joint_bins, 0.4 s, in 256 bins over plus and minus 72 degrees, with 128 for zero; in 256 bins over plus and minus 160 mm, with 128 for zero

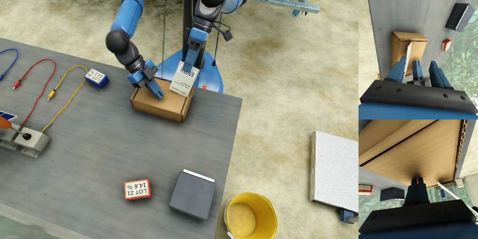R joints -14 22 78 34 -78 -59, 600 41 887, 20 62 -76, -95 30 -1, 3. L joints -11 -1 128 0 -87 -78, 517 127 979, 62 -13 -78, 79 5 62, 57. Torso joints 694. Base. Camera 983 244 1537, -42 -14 -90, -30 95 0

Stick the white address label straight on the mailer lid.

126 120 145 127 122 134 18 128 127 129 128 129 127 164 128 128 128 128
